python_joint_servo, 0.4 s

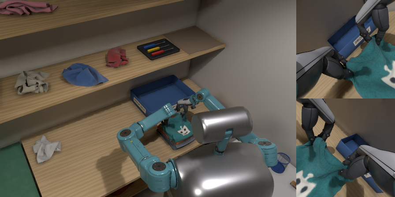R joints 64 15 -40 69 52 -74 1, 620 -89 136, -10 11 -99, 84 55 -2, 4, tips 16 32 125, 22 50 126, 9 53 126. L joints 79 18 -78 89 42 -80 78, 574 32 136, -2 -14 -99, -99 -11 4, 1, tips 18 -36 125, 22 -55 126, 3 -50 126. Torso joints 333. Base. Camera -502 474 1311, 73 -22 -65, -26 -97 4
right.servo_j([1.115, 0.265, -0.694, 1.205, 0.914, -1.297, 0.016])
right.gripper.move(0.004)
right.move_thumb(0.016, 0.032, 0.125)
right.move_index(0.022, 0.050, 0.126)
right.move_middle(0.009, 0.053, 0.126)
left.servo_j([1.372, 0.322, -1.353, 1.548, 0.725, -1.392, 1.357])
left.gripper.move(0.001)
left.move_thumb(0.018, -0.036, 0.125)
left.move_index(0.022, -0.055, 0.126)
left.move_middle(0.003, -0.050, 0.126)
torso.move(0.333)
base.move(0.000, 0.000, 0.000)

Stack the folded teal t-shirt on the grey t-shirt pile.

right.servo_j([1.138, 0.214, -0.704, 1.064, 0.916, -1.254, -0.044])
right.gripper.move(0.000)
right.move_thumb(0.020, 0.072, 0.107)
right.move_index(0.018, 0.025, 0.113)
right.move_middle(0.005, 0.039, 0.118)
left.servo_j([1.348, 0.305, -1.354, 1.454, 0.735, -1.332, 1.306])
left.gripper.move(0.000)
left.move_thumb(0.017, -0.056, 0.118)
left.move_index(0.020, -0.043, 0.121)
left.move_middle(0.005, -0.043, 0.122)
